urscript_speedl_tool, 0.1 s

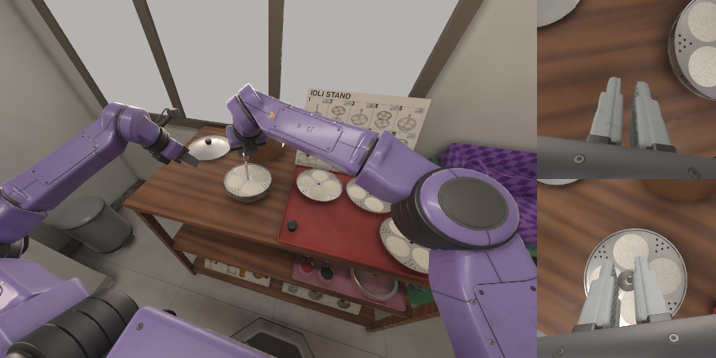R -74 329 453, -18 84 52, 95 0 33, 19. L -248 374 458, 32 85 41, 79 0 -61, 14. Base. Head 17 45. Camera 1285, 0 71 71, 100 0 0

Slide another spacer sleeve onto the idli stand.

speedl(in_tool([-0.021, -0.006, 0.034, 0.00, 0.00, 0.00]), a=5) # right
rq_move(255) # right
speedl(in_tool([0.000, 0.000, 0.000, 0.00, 0.00, 0.00]), a=5) # left
rq_move(218) # left
set_base([0.000, 0.000, 0.00])
set_head([0.00, 0.00])
